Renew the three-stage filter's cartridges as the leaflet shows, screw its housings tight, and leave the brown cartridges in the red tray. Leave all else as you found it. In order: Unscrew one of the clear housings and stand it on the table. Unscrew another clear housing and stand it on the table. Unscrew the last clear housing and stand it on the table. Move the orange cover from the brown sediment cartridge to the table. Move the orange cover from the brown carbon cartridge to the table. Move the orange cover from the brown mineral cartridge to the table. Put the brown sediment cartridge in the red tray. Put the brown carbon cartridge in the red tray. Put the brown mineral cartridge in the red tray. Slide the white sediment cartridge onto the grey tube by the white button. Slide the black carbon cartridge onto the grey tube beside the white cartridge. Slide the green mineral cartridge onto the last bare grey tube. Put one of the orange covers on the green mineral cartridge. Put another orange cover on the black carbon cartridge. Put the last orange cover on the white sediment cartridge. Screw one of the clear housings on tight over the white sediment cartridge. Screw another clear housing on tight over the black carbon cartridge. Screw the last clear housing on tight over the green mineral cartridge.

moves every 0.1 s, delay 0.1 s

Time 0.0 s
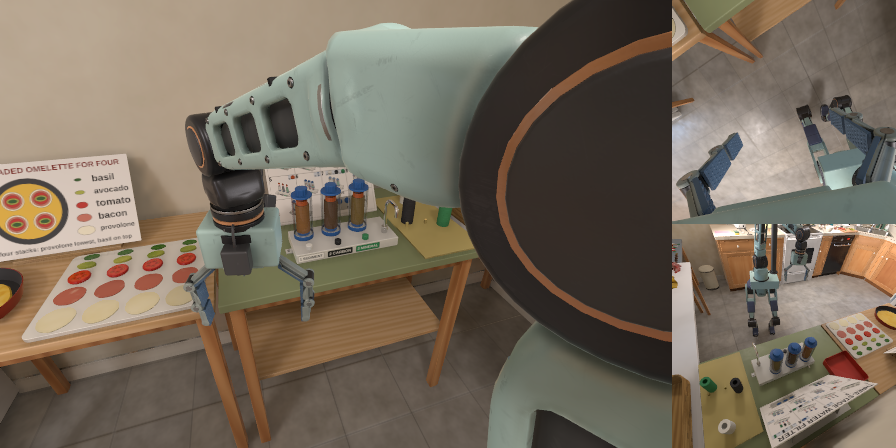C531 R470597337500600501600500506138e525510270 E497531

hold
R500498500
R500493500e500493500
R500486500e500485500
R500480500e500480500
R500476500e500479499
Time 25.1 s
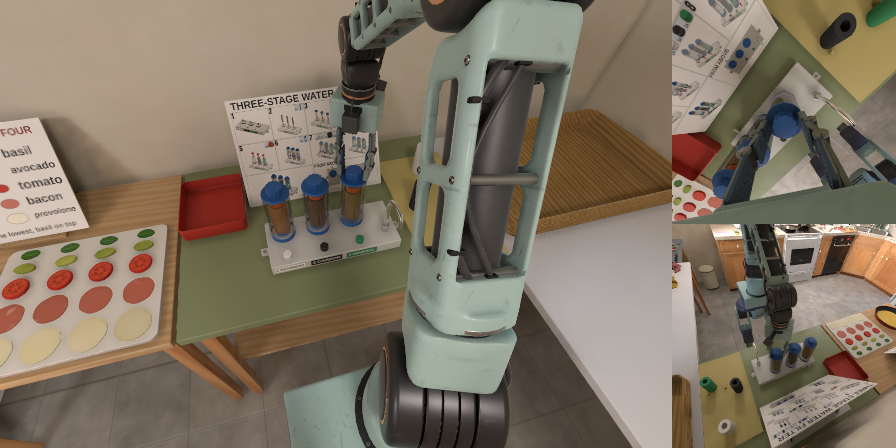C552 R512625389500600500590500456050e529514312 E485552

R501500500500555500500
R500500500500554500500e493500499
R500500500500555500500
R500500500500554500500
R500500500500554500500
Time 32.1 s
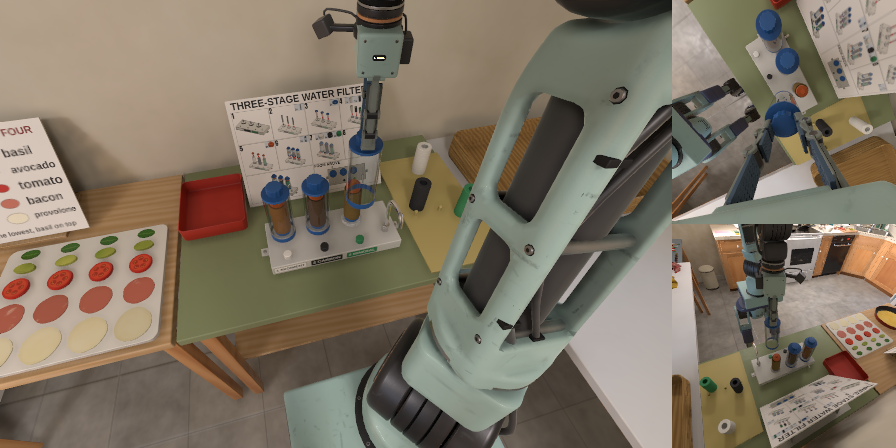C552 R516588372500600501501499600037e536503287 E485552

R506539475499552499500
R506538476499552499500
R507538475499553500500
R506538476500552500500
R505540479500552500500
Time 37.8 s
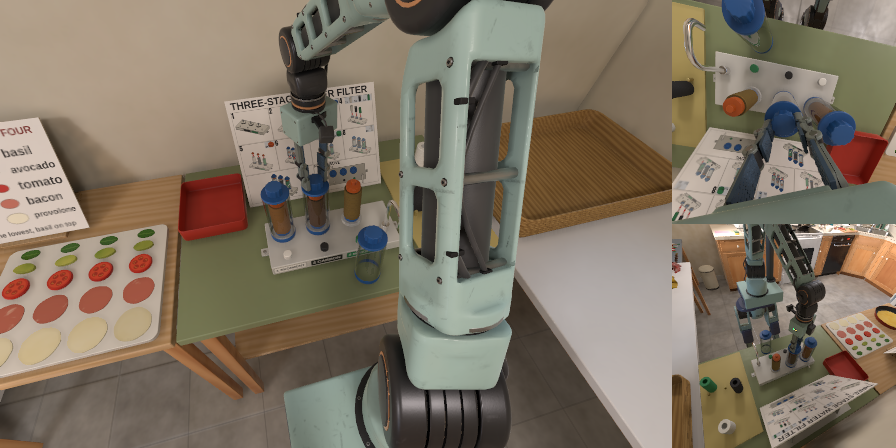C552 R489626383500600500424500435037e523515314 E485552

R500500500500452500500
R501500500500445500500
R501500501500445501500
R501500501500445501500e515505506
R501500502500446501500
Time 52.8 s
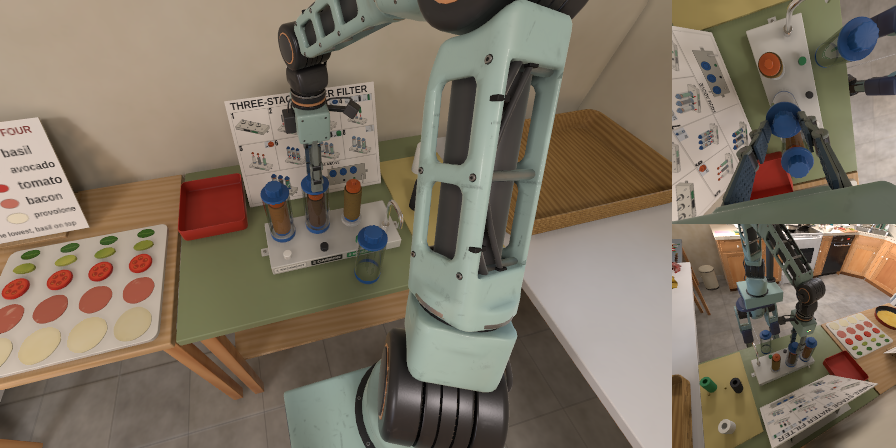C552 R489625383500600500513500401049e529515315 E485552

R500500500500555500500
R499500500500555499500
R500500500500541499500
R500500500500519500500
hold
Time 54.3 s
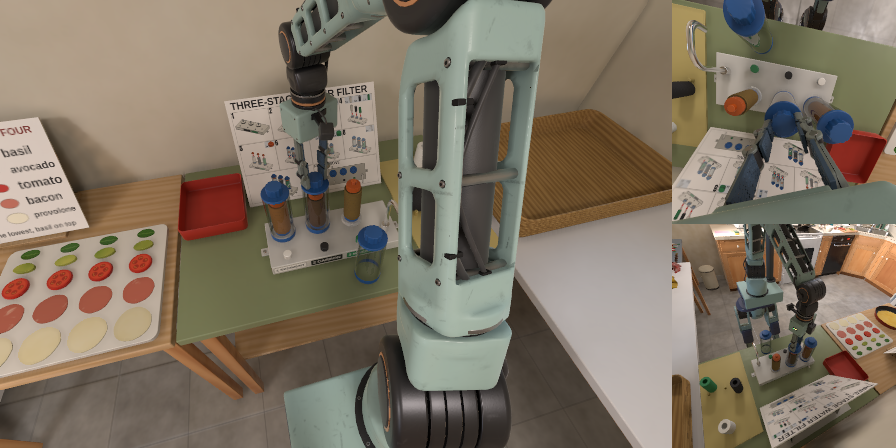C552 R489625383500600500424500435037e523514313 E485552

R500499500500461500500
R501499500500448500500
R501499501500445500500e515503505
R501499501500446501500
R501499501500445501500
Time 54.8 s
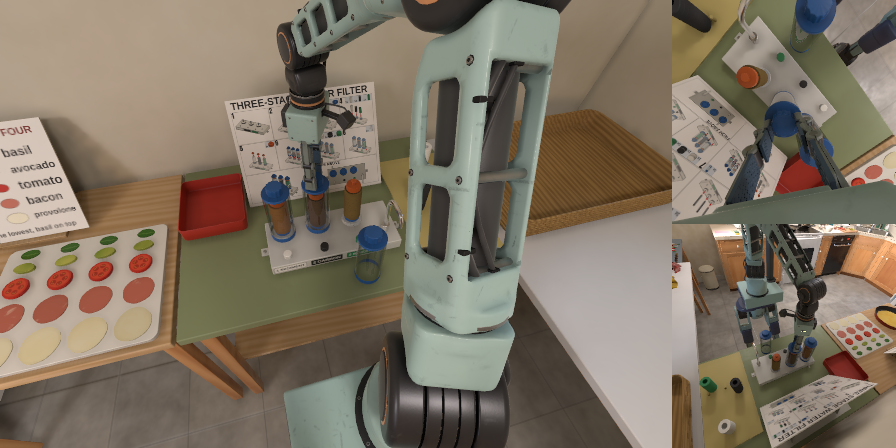C552 R489625383501600500487500401037e528515315 E485552

R501499502500445501500
R501499502500446501500e516506507
R501499503500445501500
R500498503500445500500
R500498503501445500500e516508507
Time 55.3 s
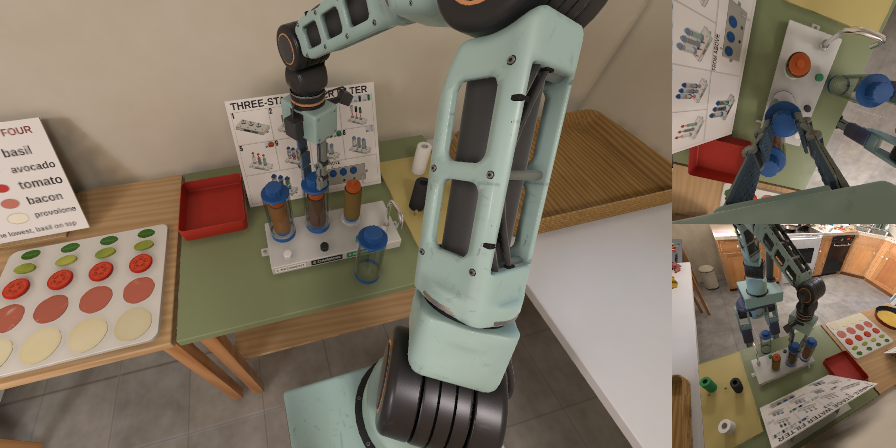C552 R489625382500600499579500439037e535518318 E485552

R500498503501445501500
R500498504500446501500
R499498504500445501500e517511509
R499498504501445502500e519512509
R498498504501446502500e519513508
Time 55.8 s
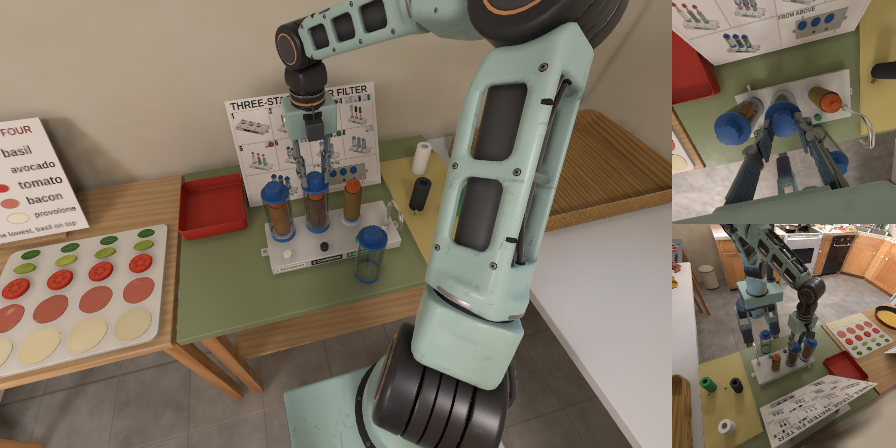C552 R489624382501600499593499538037e544523322 E485552

R498497503500445502500e518515509
R498497503500444502500
R498497503499444502500
R497497503499446502500e517519512
R497497502499446502500
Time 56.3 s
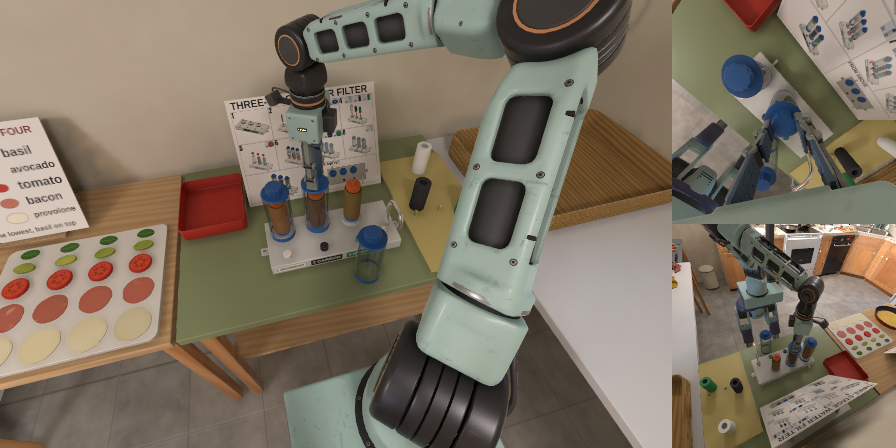C552 R490624382501600501514499599037e552529326 E485552

R497497502499445501500
R497496502499445501500e512521512
R497496501499446501500e511522512
R497496501499446500500e508520511
R498496501499445500500e507519510
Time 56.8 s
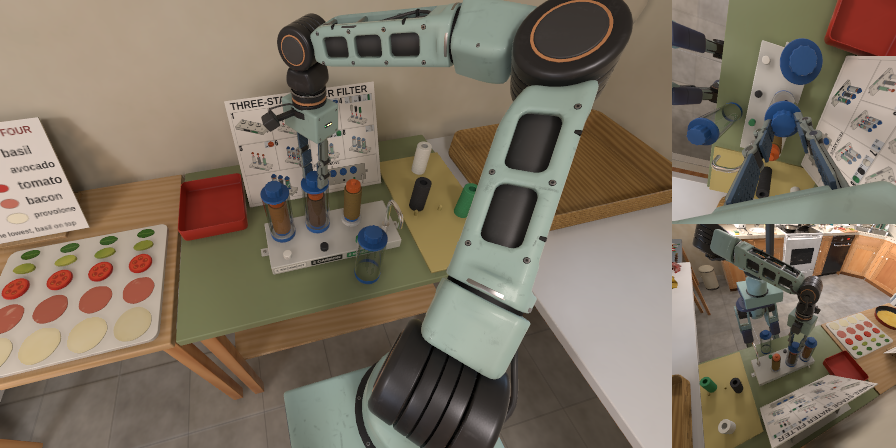C552 R489624383500600501422500562037e560540331 E485552

R498496501499444500500e506518509
R498496500500445500500e505517508
R499495500501445500500e505517508
R499495500500445500500e504516507
R500495500500458500500e502511505
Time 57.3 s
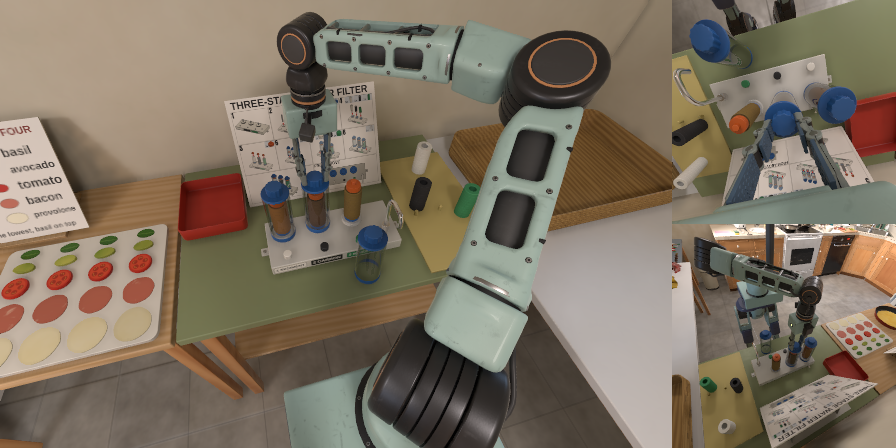C552 R489624382500600500407500464037e564550336 E485552

R500496500500480500500
R500501500500495500500
hold
hold
R500488499
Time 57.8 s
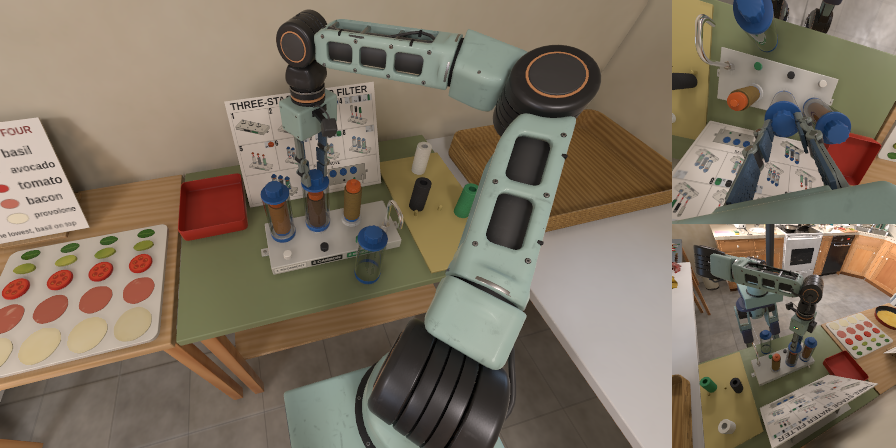C552 R489623383500600500428500431037e565554338 E485552

R500476500500503500500
R500464500500518500500
R500456500500535500500e491472487
R501452500500546500500e489469484
R501453500500551499500e487467482
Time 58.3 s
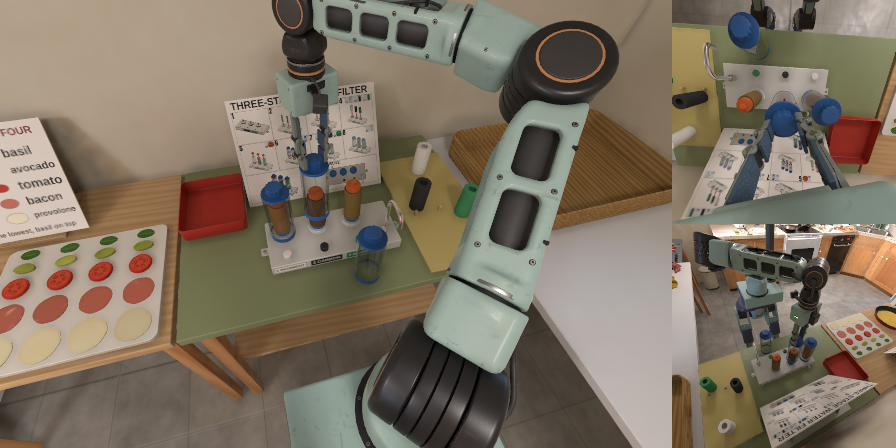C552 R489609383500600500412500453037e562545334 E485552

R501453498500552499500e485467481
R501456494500552499500e486468478
R505467481501553500500e495467468
R509483468501552500500e505467459
R511501461500552500500
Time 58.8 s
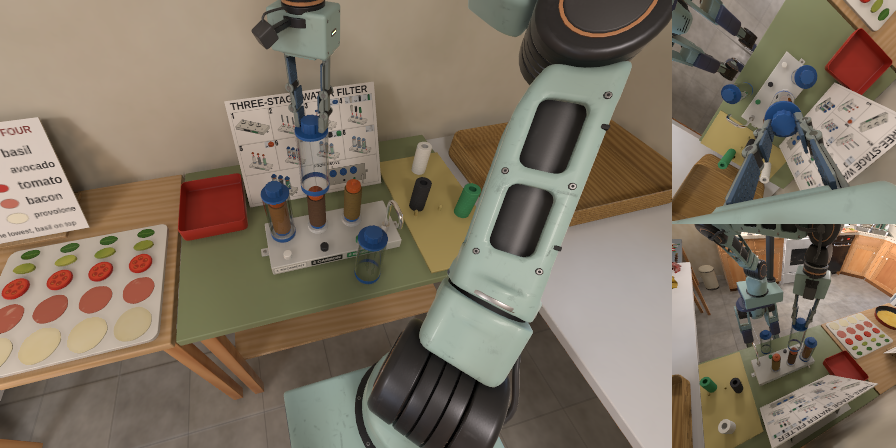C552 R490585379500600500412500548037e556527321 E485552

R510518462499552500500
R508531467498552500500
R507537472499553500500
R507539474499553499500
R507539474499553500500e477482470
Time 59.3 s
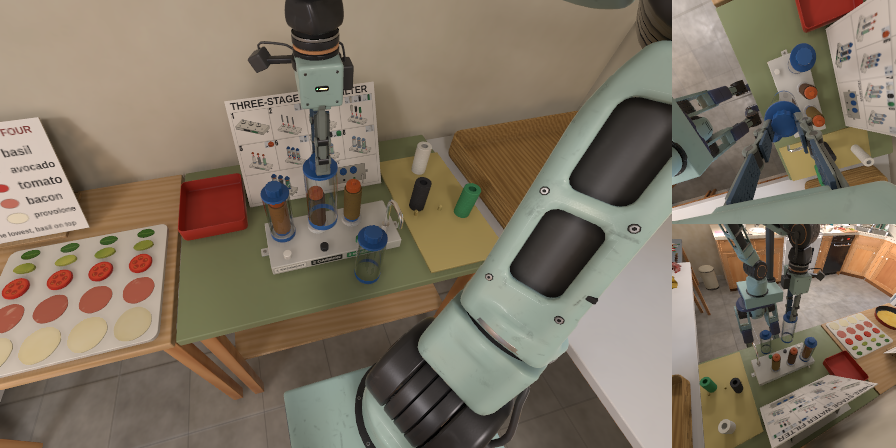C552 R495596360500600501493499600037e555511297 E485552

R506538475500552500500e474484473
R506539475500553500500
R505539478500552499500
R504540482500550499500
R502538489500541500500
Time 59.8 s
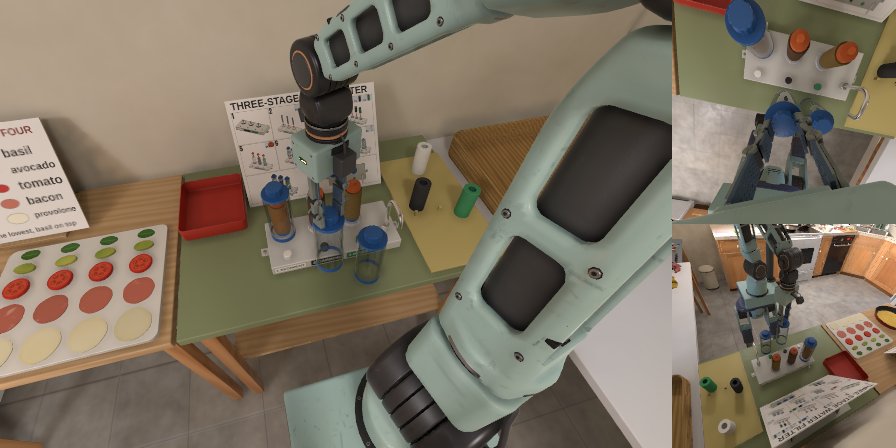C552 R498619347500600500581500558037e540503284 E485552

R501534495500531500500
R500524499500517500500
R500514500
R500506500
hold
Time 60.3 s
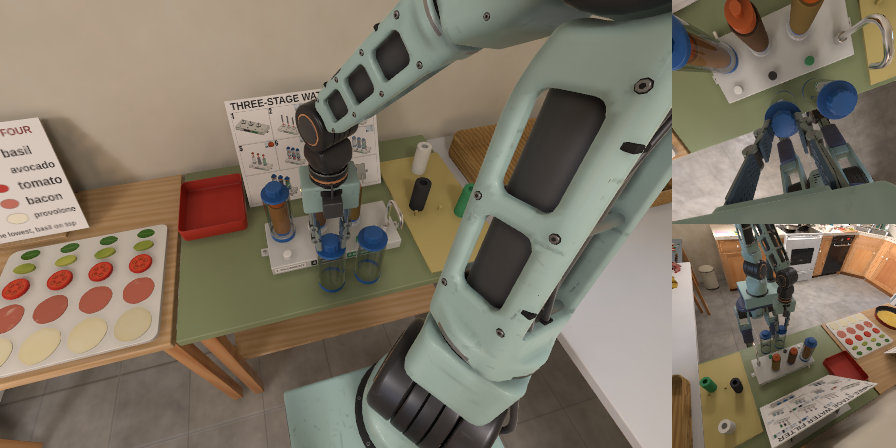C552 R499635344500600500599500515037e538505292 E485552

hold
R500501500500500500516
hold
hold
hold
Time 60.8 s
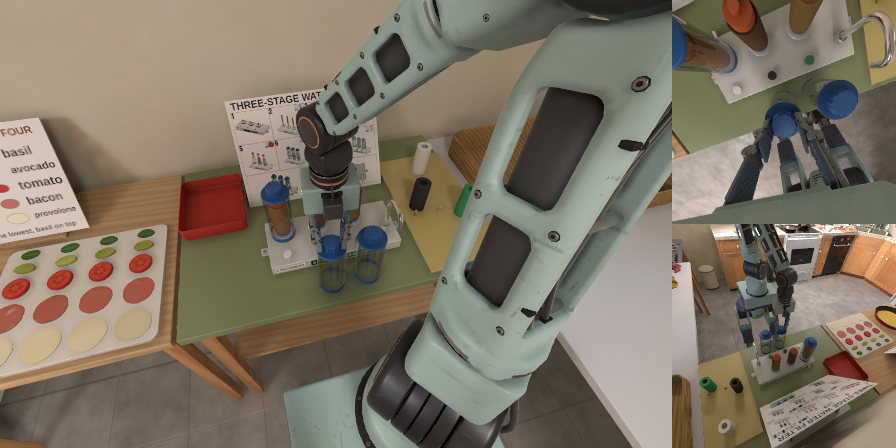C552 R499635344500600500599500514043e538505293 E485552

hold
hold
R500488501500513500500
R499476502500528500500e488492477
R493470506500538500500
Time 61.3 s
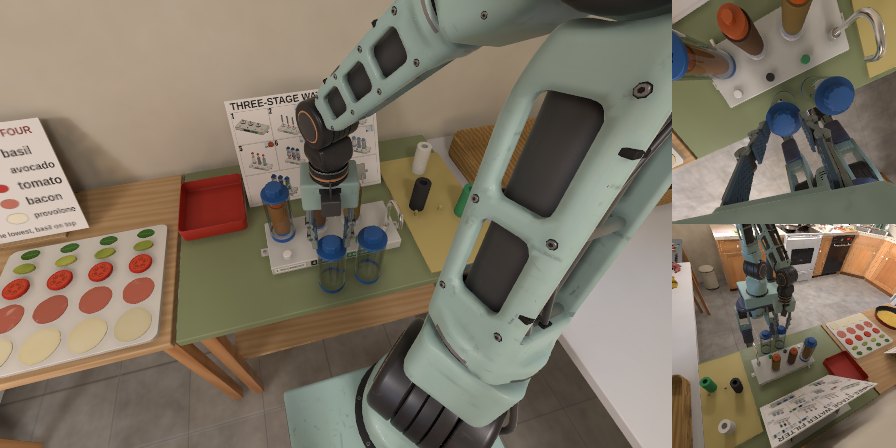C552 R499632344500600501600500501053e537505290 E485552

R487470513500545500500
R479475520499547500500
R475482524499547500500
R473487527500548500500
R472488527500548500500e497510529
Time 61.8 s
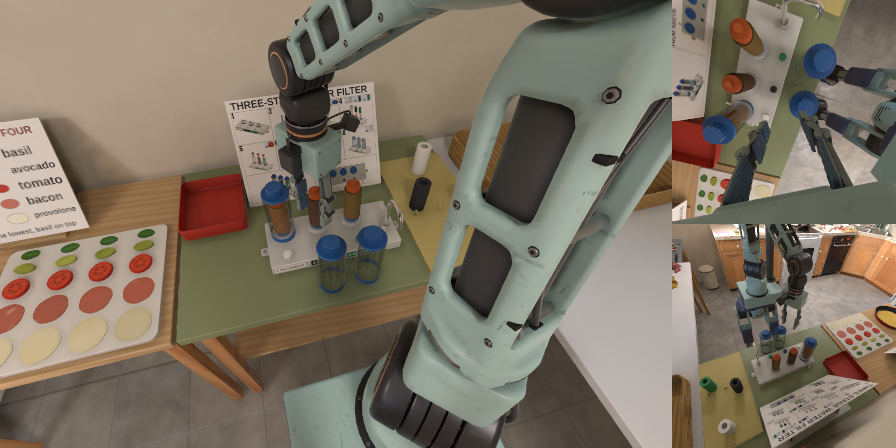C552 R489618354500600500566500425053e531504289 E485552

R472491528500548500500e494511531
R473495529501547500500e489512529
R471498528501547500500e485513528
R471500528501547500500
R474503526501543500500
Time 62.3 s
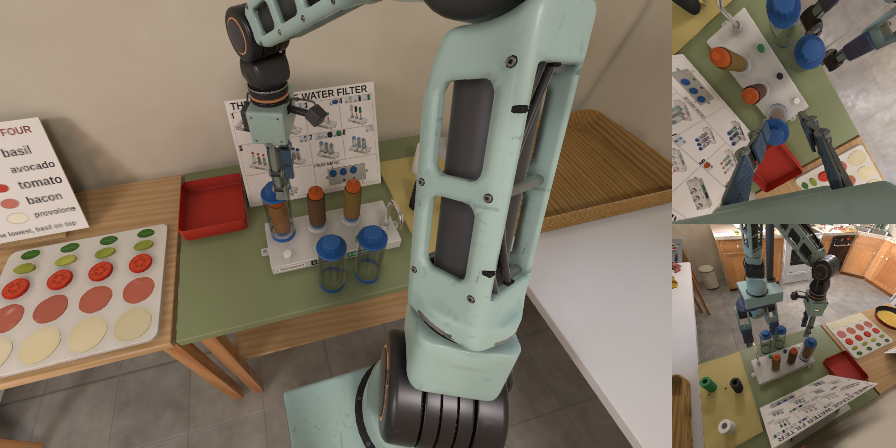C552 R473614369500600499482499402053e527510306 E485552

R479506521501537500500
R487506512501522500500
R495504504501507500500
R500501501501501501500e497498497
Re497497496
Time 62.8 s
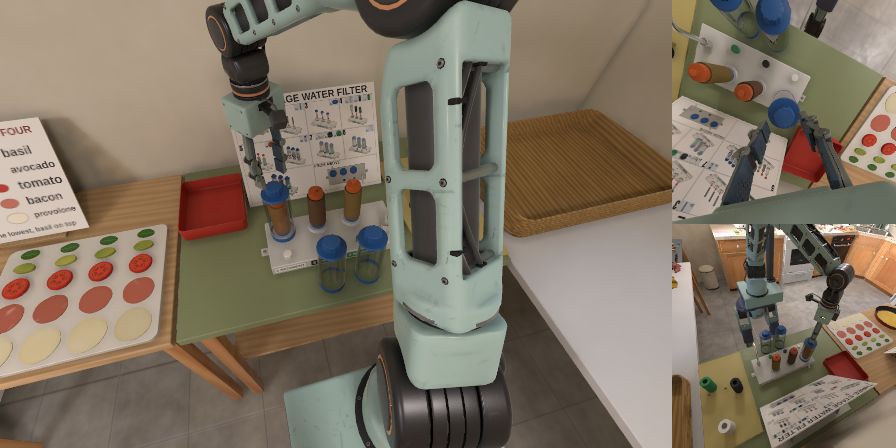C552 R466617377501600500441500419053e519516315 E485552

R500500500
hold
hold
R500509499
R500518499
R500522499
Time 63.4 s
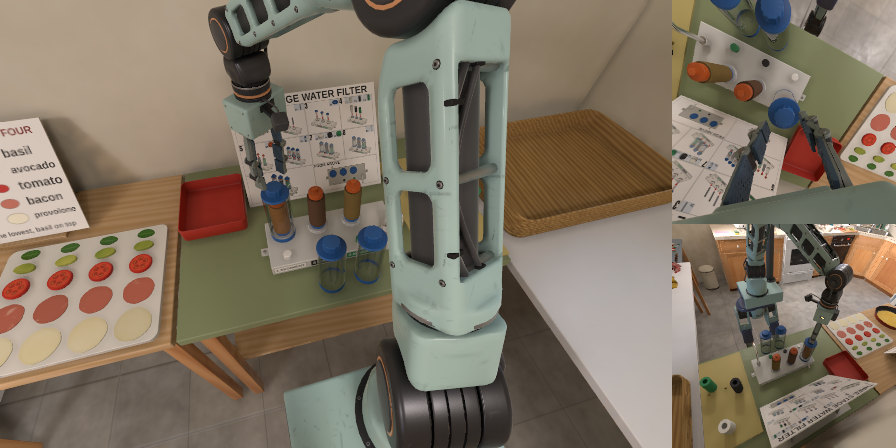C552 R466618377500600500441500419053e518515314 E485552

R500519500e491503502
R500511500
hold
R501500500
R501500500500500500473
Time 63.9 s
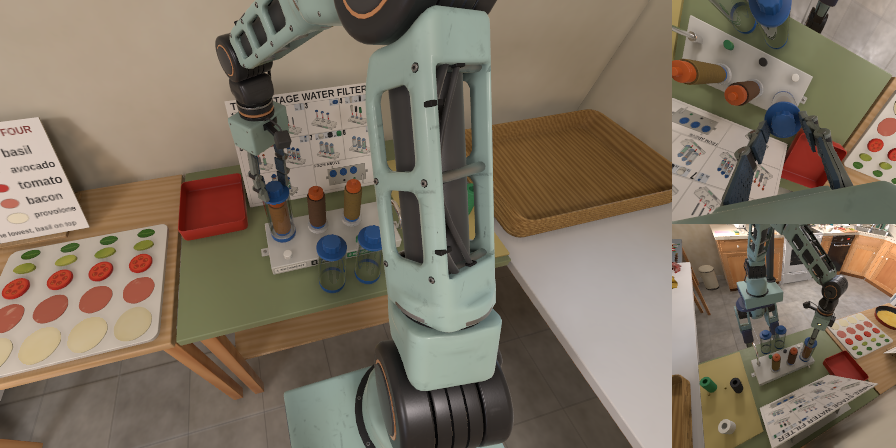C552 R466626377500600500441500419053e515517315 E485552

hold
hold
hold
hold
hold
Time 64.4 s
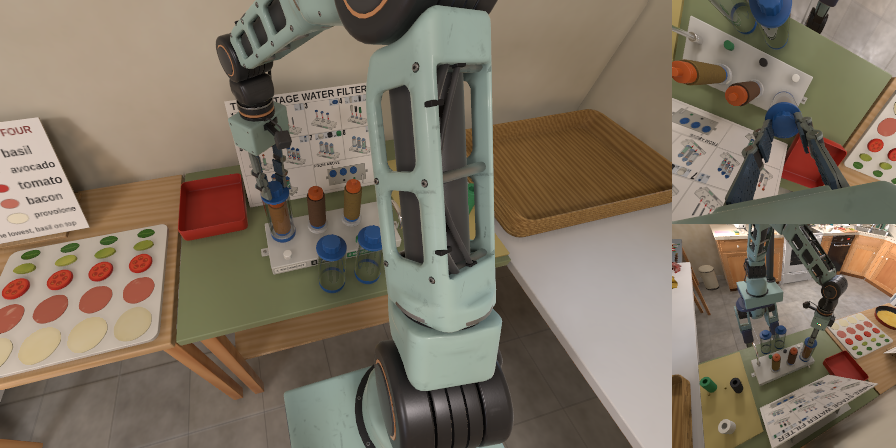C552 R466626377500600500441500419038e515517315 E485552

hold
hold
R500500500500495500500
R500500500500487500500
R500500500500469500500
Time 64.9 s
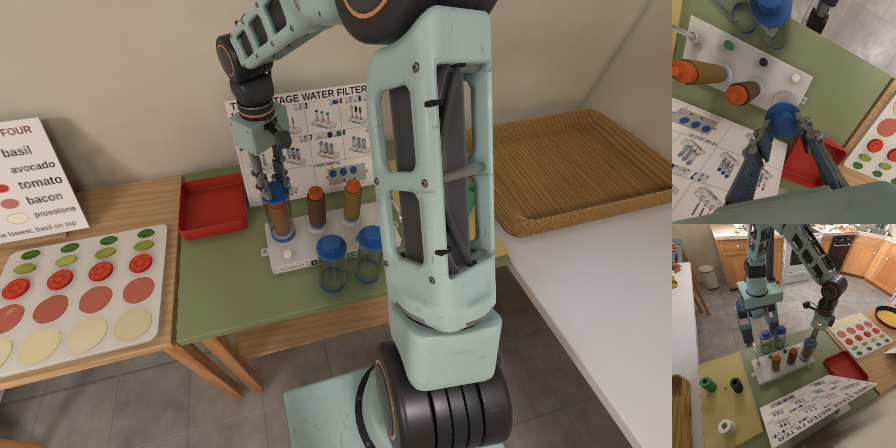C552 R466626377500600500443500418037e515517315 E485552

R500500500500452500500
R500500500500446500500e512505508
R500500500500444500500
R500500501500445501500
R500500501500445501500e514506510
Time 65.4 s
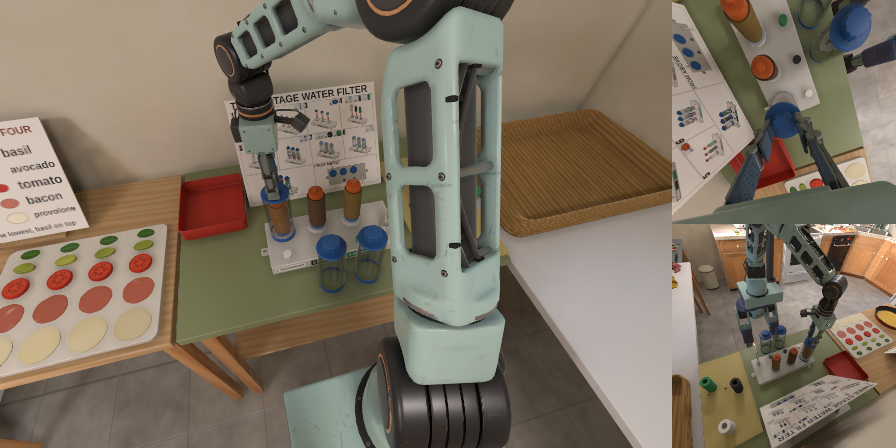C552 R466626376501600500522500402037e520518319 E485552

R500500501500445501500
R500500501500445501500
R500500501500445501500e515509511
R500500501500445501500
R500500501500445501500
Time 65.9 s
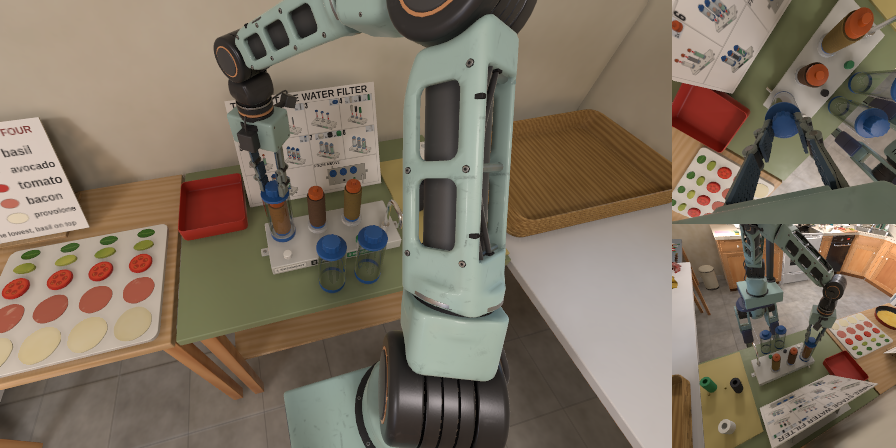C552 R466626377500600500595500470037e527522324 E485552

R500500501500445501500e515512512
R500500501500445501500
R500499501499445501500e515514513
R500499501499446501500
R500499501499446501500e514516512
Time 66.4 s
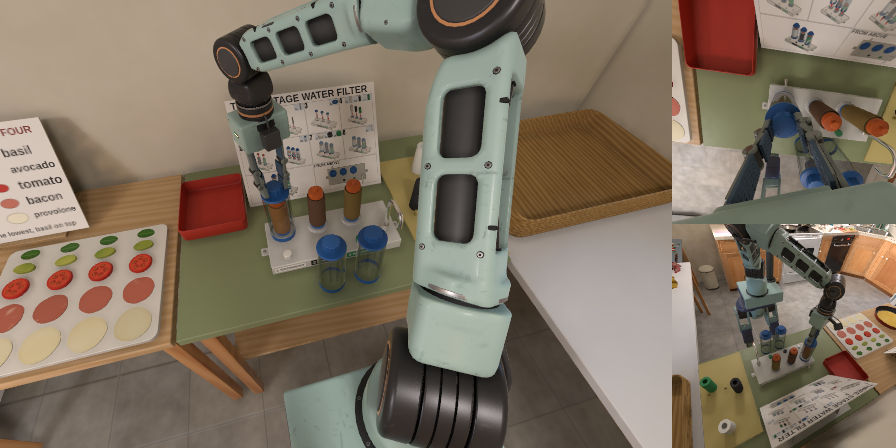C552 R466626376501600500573499568037e535528330 E485552

R499499501499445501500
R499499501499446501500e513517512
R500499501499446501500
R500499501499445501500e511519512
R499499501499445500500
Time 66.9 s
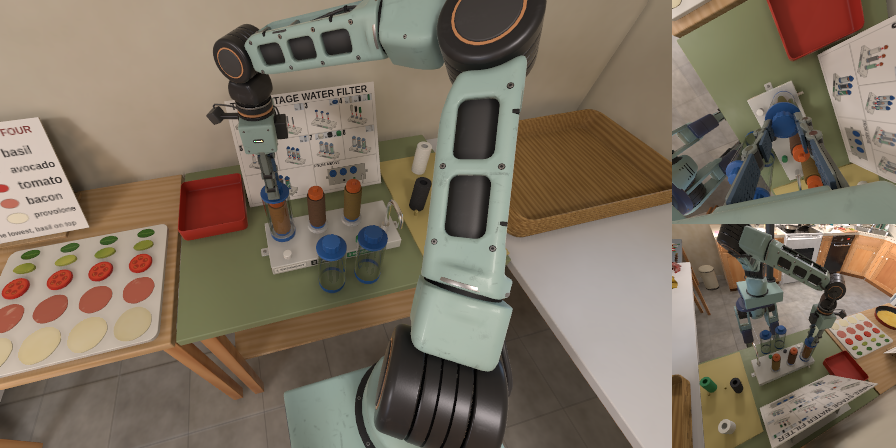C552 R466626376501600501490499599037e541536335 E485552

R499499501499446500500e508519512
R499499501499445500500
R500499501499445500500
R499499501499445500500e504519509
R499499501500446499500
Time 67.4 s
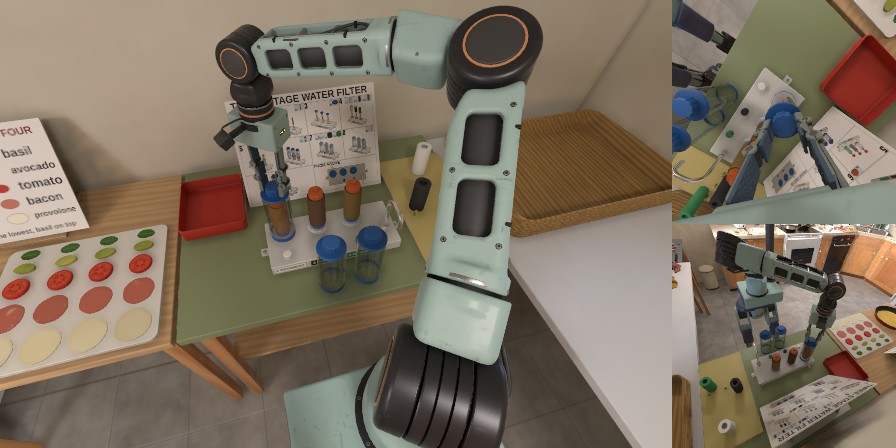C552 R466626376500600500405499531037e546546341 E485552

R499499501500446500500e502517508
R499499501500445500500
R499499501500445500500e503516507
R499499501500449500500
R500499501500468500500
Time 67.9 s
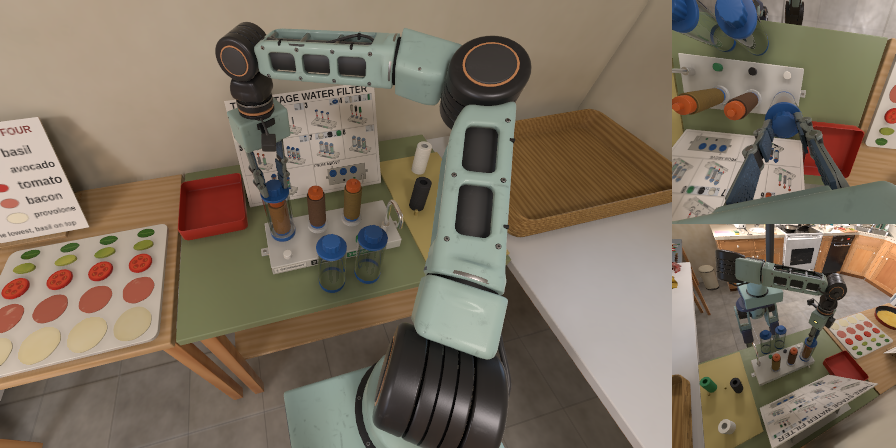C552 R466626376500600500425500434037e548555345 E485552

R500499501501489500500
hold
hold
R499499501500501500512
hold
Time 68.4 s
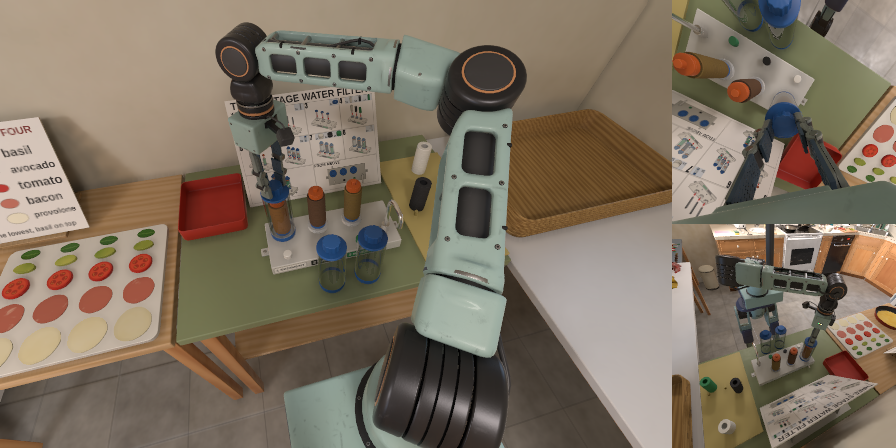C552 R466626376500600500447500415037e548557346 E485552

hold
hold
R500500499501503500500
R500500500500508500500e501501500
R500500500500521500500
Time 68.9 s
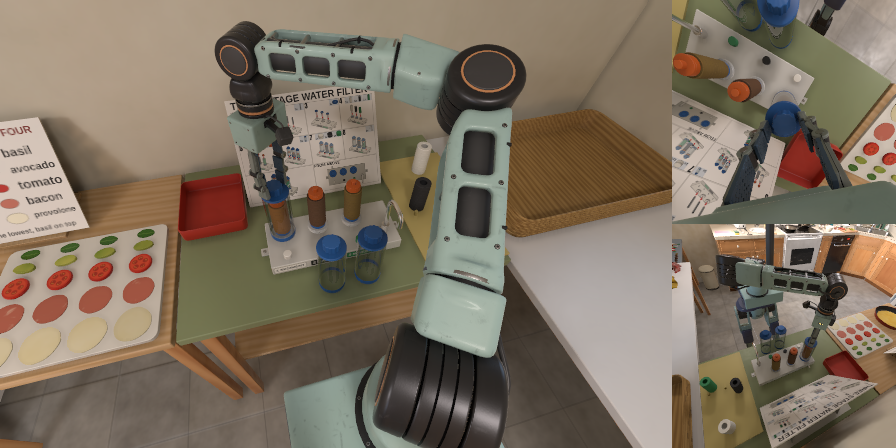C552 R466625377500600500445500416049e548556346 E485552

R500501500500539500500
R500500499500550500500e499486494
R500500499500553500500
R500500500500555500500e496485493
R500500500500556500500
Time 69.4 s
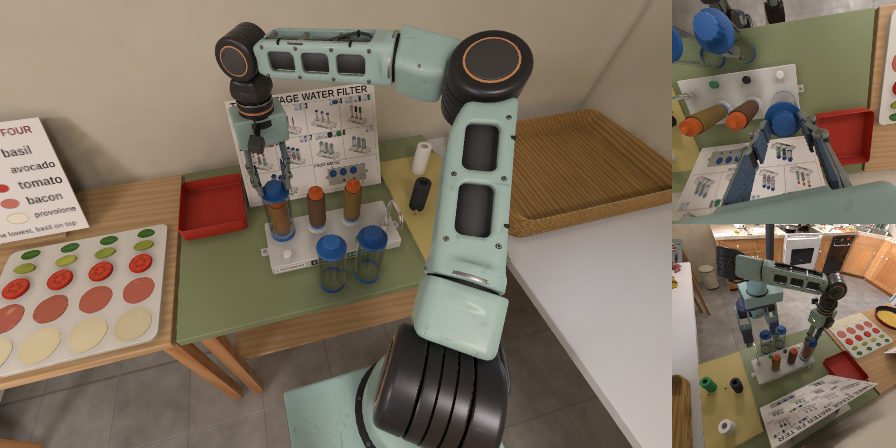C552 R466626377500600500404500474049e547551343 E485552

R500500500500556500500e495484493
R500499500500555500500
R500500500500555500500
R500500500500554500500e493485491
R500500500500554500500
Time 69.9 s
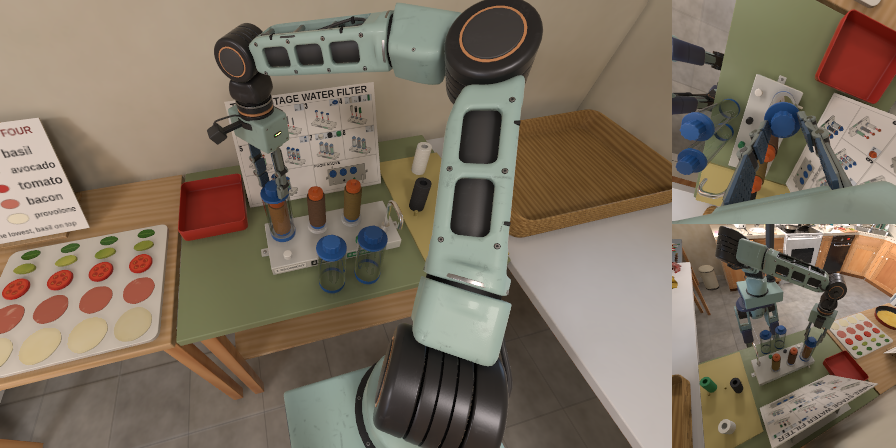C552 R466626377500600500429500571049e544541339 E485552

R500500500500555500500
R500499499500554500500e491484490
R500500500500555500500
R500500500500554500500
R500499500500554500500e489487489
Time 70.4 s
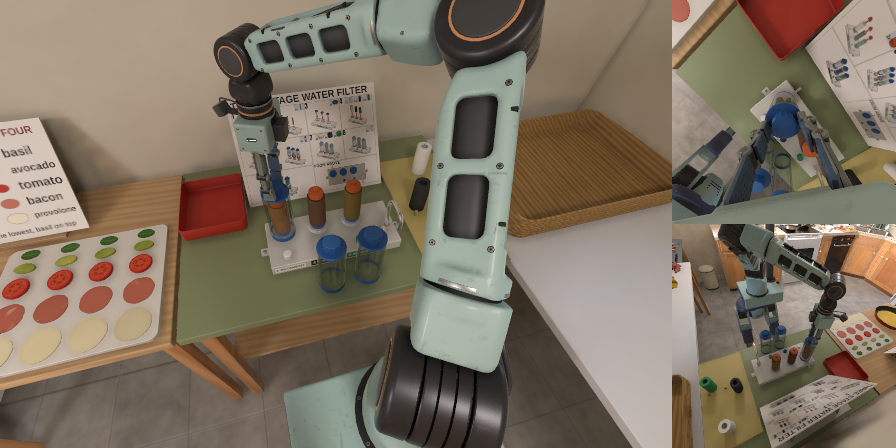C552 R466626377500600500526500597049e539533333 E485552

R500500500500555500500
R500500501500555500500
R500500500500555500500e487487489
R500500499500554500500
R501500500500555500500e487490490
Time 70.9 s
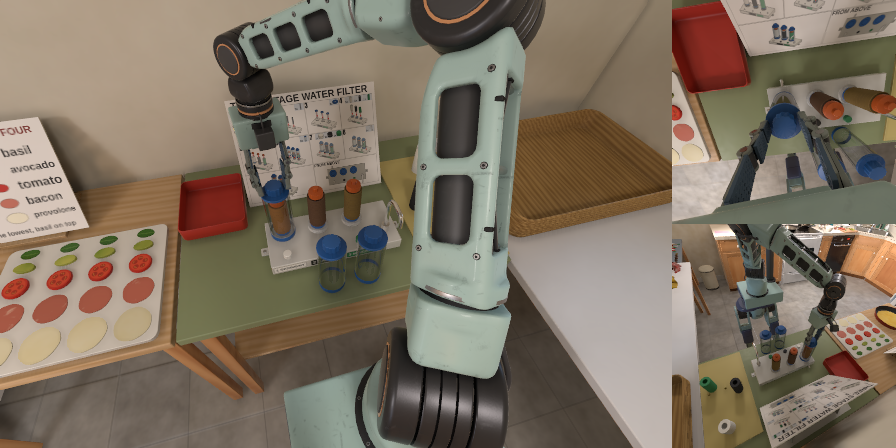C552 R466625377500600500596500527049e532525327 E485552

R500500500500555499500
R500500500500555500500
R500500500500555500500e488492490
R500500500500554499500
R500500500500555499500e488494492
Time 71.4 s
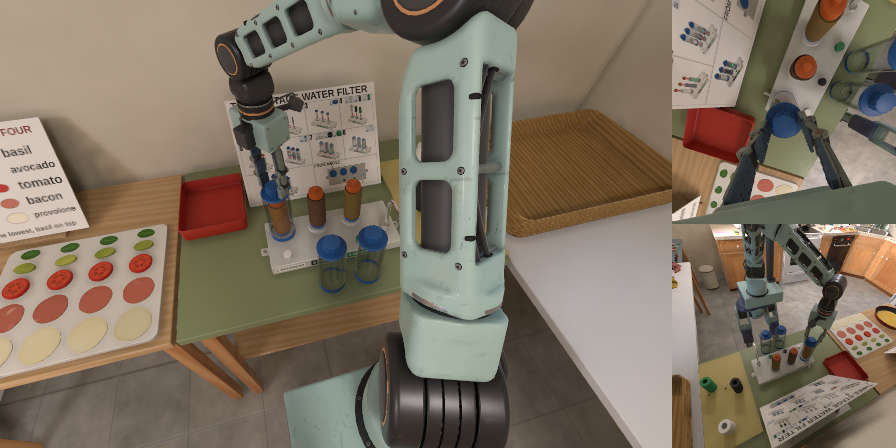C552 R466625377500600500572500430049e524520321 E485552

R500499500501554500500
R501500500501554500500
R500500500500554500500e489496492
R499500499500555500500
R500500500500542499500
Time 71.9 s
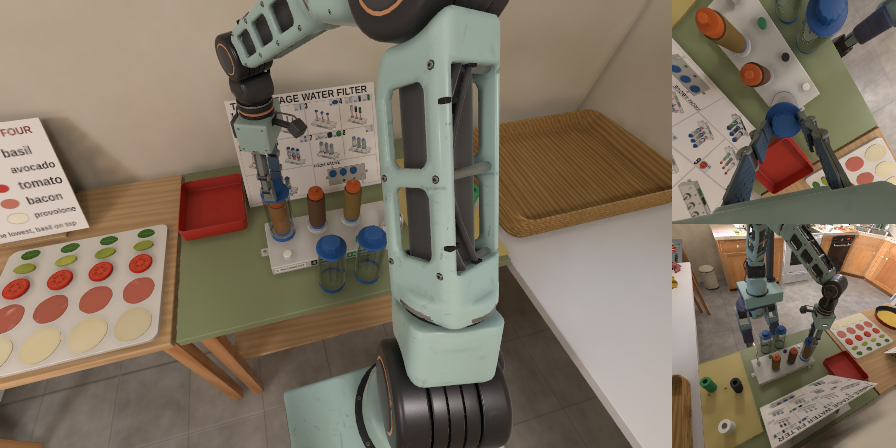C552 R466626377500600500476500403049e517517317 E485552

R500500500500519499500
R500500501500505500500
R500500500
R500500499500499500477
hold
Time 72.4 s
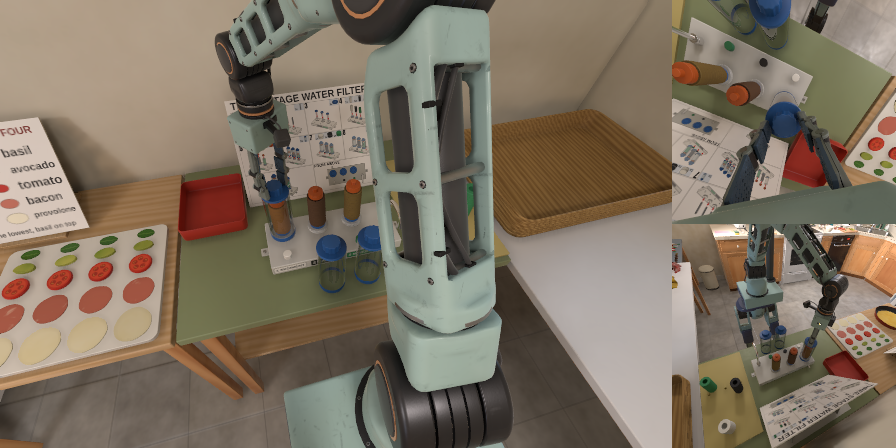C552 R466625377500600500441500420049e514516315 E485552

hold
hold
hold
hold
R500500500500497500500
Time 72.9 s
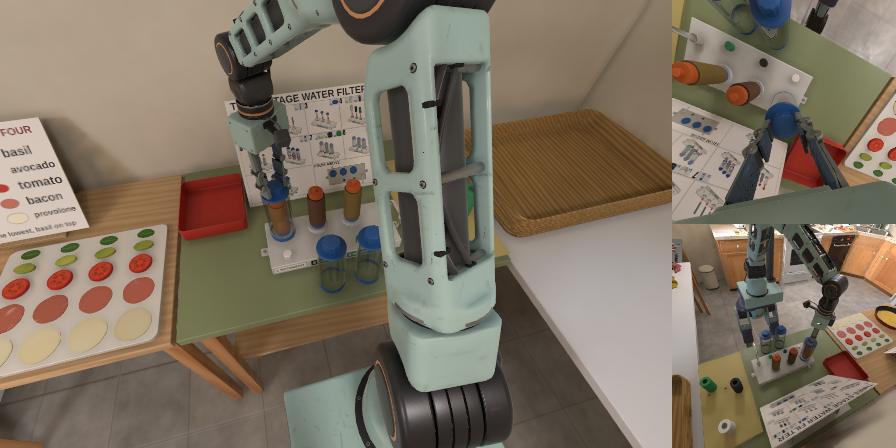C552 R466625377500600500441500419037e515516315 E485552

R500500500500492500500
R500500500500479500500e507502504
R500500500500461500500
R500500500500450501500
R500500500500447501500
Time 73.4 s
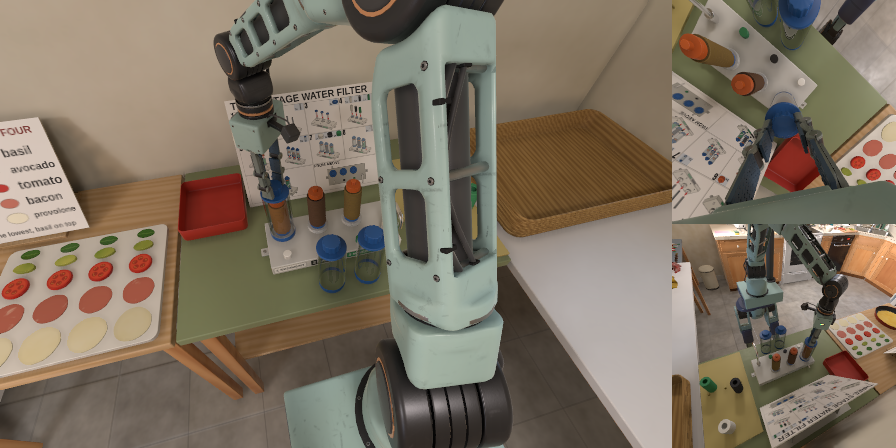C552 R466625376500600500472500404037e517517316 E485552

R500500501500446500500e514506510
R500500501500445500500
R500500501499446501500
R500500501499445501500
R500500501499446500500e515509511
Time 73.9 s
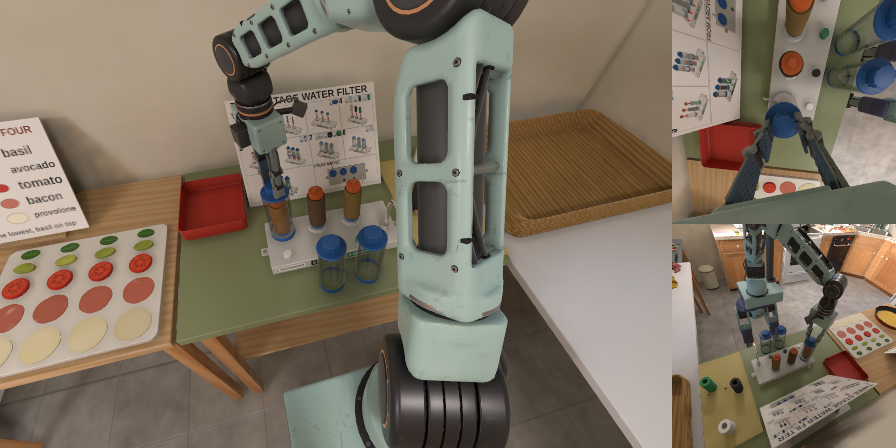C552 R466625377501600501560500420037e524520321 E485552

R500500501500445500500
R500500501500446500500
R500500501499446500500e515512512
R500500501499446500500
R500500501500445500500
